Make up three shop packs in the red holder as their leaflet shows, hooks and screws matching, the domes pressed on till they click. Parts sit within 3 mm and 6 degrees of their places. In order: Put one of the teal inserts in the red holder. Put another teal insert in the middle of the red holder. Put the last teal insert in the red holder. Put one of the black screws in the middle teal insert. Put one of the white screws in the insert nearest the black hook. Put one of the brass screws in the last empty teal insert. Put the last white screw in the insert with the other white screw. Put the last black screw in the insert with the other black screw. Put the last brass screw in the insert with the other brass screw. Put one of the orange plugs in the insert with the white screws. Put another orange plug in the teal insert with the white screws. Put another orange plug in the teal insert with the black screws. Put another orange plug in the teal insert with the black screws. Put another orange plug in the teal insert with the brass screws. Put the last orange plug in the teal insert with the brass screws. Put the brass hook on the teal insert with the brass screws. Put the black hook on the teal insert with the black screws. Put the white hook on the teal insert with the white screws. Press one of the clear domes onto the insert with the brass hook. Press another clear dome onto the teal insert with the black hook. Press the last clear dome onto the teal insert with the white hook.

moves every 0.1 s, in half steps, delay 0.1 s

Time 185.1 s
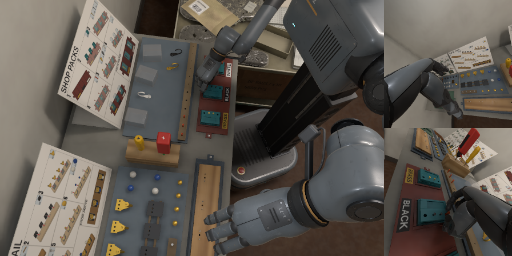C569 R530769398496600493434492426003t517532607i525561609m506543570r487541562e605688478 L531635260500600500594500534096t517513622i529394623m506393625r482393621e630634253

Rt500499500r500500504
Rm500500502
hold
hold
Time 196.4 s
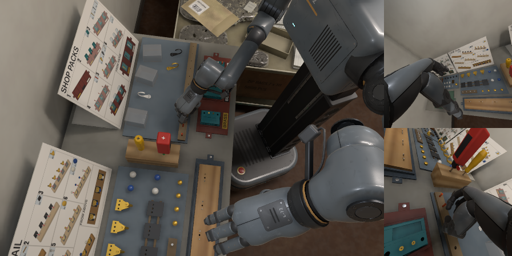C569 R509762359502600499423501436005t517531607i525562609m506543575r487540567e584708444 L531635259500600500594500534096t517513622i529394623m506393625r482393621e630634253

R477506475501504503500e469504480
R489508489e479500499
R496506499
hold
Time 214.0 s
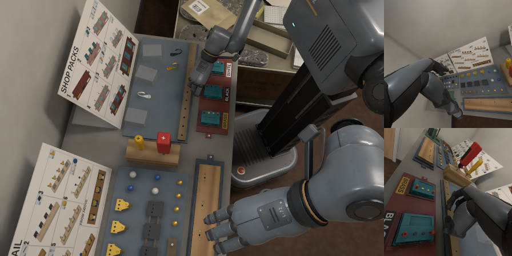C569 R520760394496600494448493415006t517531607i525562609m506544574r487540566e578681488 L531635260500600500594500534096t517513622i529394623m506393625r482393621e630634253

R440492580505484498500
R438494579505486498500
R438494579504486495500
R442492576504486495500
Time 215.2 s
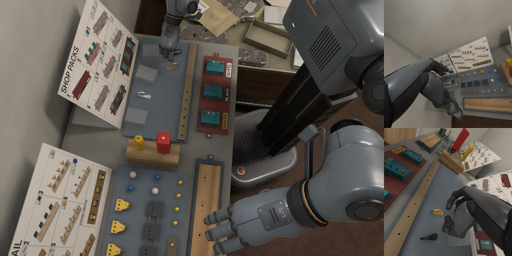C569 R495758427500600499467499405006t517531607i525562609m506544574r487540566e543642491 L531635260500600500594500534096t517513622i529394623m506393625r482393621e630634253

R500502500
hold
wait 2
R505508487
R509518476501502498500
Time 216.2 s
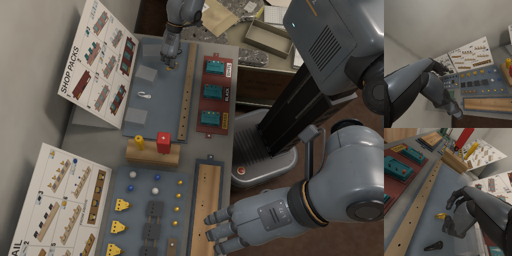C569 R497765421502600500467500406006t517531607i525562609m506544574r487540566e541649489 L531635259500600500594500534096t517513622i529394623m506393625r482393621e630634253

R500512500
hold
hold
Rt501503500i500497500
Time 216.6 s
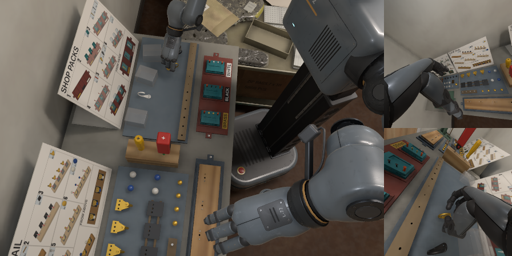C569 R497767421501600500467500406006t517531607i525562609m506544574r487540566e541650488 L531635260500600500594500534096t517513622i529394623m506393625r482393621e630634253

Rt500505500i499495500
Ri499495500
Rt500503500i500495500
Rt500502500i499495500
Rt500503500i499495500
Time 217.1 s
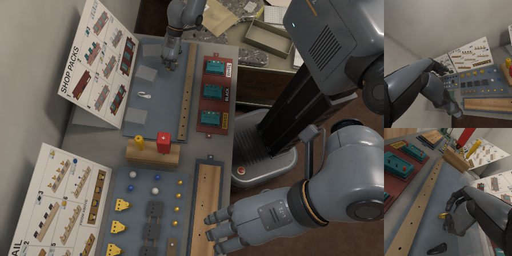C569 R497767421501600499467500406000t517535608i525556609m506544574r487540566e541650488 L531635260500600500594500534096t517513622i529394623m506393625r482393621e630634253

Rt500503500i499495500
Rt500504500
Rt501501499i500498498
Rt501503498i500497497m500500498r500500498
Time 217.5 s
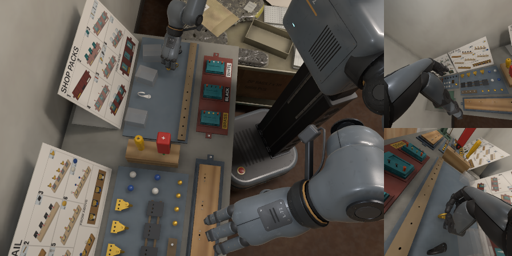C569 R497767421501600499467500406000t517538608i524551610m506544574r487540566e541650488 L531635260500600500594500534096t517513622i529394623m506393625r482393621e630634253

Rm500500497r500500497
Rt501503498i500497498m500500497
Rm500500497r500500497
Rm500500497r500500497
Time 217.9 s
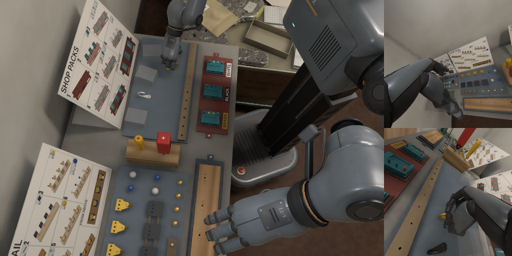C569 R497767421501600500467500406000t517538607i524551608m506544571r487540563e541650488 L531635260500600500594500534096t517513622i529394623m506393625r482393621e630634253

Rm500500497
R500498500m500500497r500501498
R501486498
R505474493
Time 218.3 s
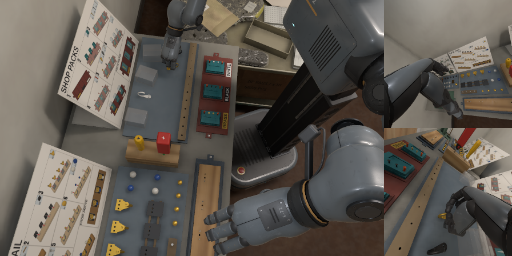C569 R497766421501600499467500406000t517538606i524551608m506544567r487541560e541650489 L531635260500600500594500534096t517513622i529394623m506393625r482393621e630634253

R519472473498504499500
R533476451496506499500
R547482432494508500500
R552488419493510502500
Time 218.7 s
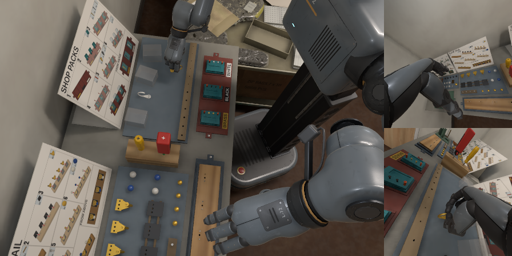C569 R504760411502600497463498407000t517538606i524551608m506544567r487541560e550656492 L531635260500600500594500534096t517513622i529394623m506393625r482393621e630634253

R555492416493510502500
R555492416494510500500
R555490416494510500500
R553490415493512502500m500500499r500501499
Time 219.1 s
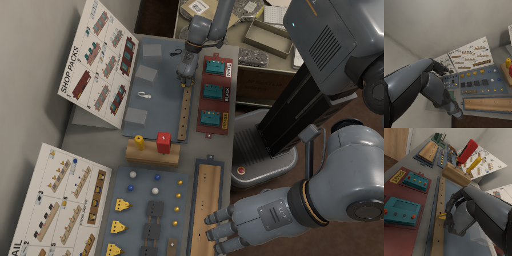C569 R516758393502600492455494411000t517538606i524551608m506544567r487541560e564674490 L531635260500600500594500534096t517513622i529394623m506393625r482393621e630634253

R556490414493512502500t500501500i500498499
R557490417494510500500m500500501
R555490416494510500500r500499501
R554494418494510500500i500498499m500500502
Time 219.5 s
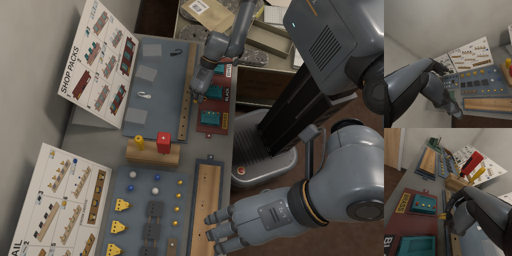C569 R528756374500599487447489416000t517538607i524551609m506544567r487542559e578691479 L531635260500600500594500534096t517513622i529394623m506393625r482393621e630634253

R546500428494510500500
R539508442496508500500
R523516466
R511520487
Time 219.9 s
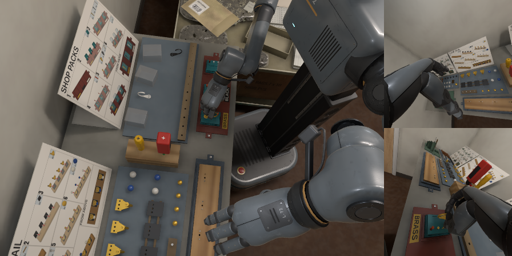C569 R536757361500599484442487420000t517538607i524551609m506544568r487541560e588699468 L531635259500600500594500534096t517513622i529394623m506393625r482393621e630634253

R503516499
R499508502
hold
R500500500
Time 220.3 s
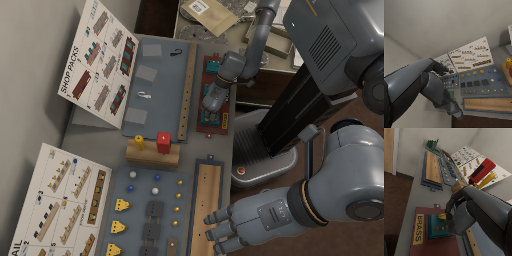C569 R536759361500599484442487419000t517538607i524551609m506544568r487541560e589699467 L531635260500600500594500534096t517513622i529394623m506393625r482393621e630634253

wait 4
R500500500
hold
hold
R497504501500502500500
R497508503
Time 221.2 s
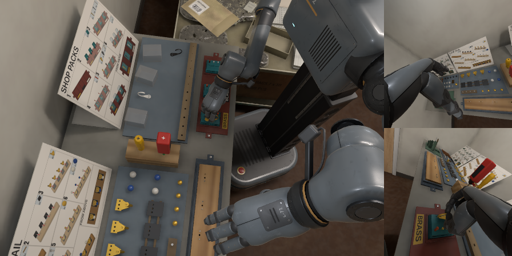C569 R536760361500599484442487420000t517538607i524551609m506544568r487541560e589700467 L531635259500600500594500534096t517513622i529394623m506393625r482393621e630634253

R499508504500502500500
R501508503
R501506503
hold
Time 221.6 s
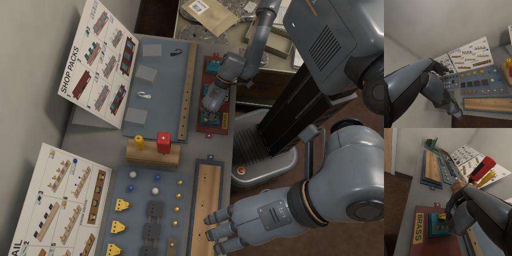C569 R536761361499599484441487420000t517538607i524551609m506544568r487541560e590700467 L531635260500600500594500534096t517513622i529394623m506393625r482393621e630634253

R500500504502500501500
R500500504506500500500
R501502498513500499500
R499502491520500497500
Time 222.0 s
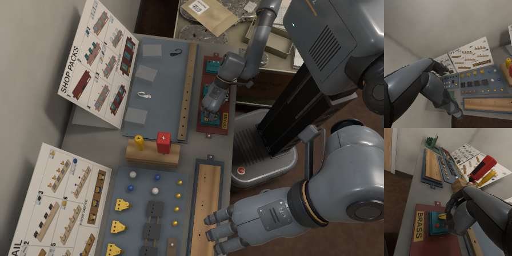C569 R536762362499599488441490420000t517538607i524551609m506544568r487541560e589700466 L531635260500600500594500534096t517513622i529394623m506393625r482393621e630634253

R497504490522500498500
R497504490518500498500r500500501
Rt500501500i500499500r500500501
Rt500499500i500501500r500500499
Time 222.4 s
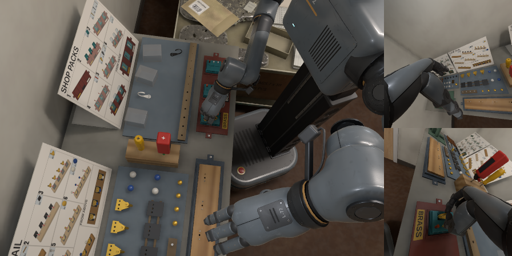C569 R535762360501600501441502419000t517538607i524551609m506544568r487541561e585703461 L531635259500600500594500534096t517513622i529394623m506393625r482393621e630634253

Rt500498500i500502500r500500499
Rt500497500i500503500
Rt500497500i500503500
Rt500494500i501508500m500500501r500500502
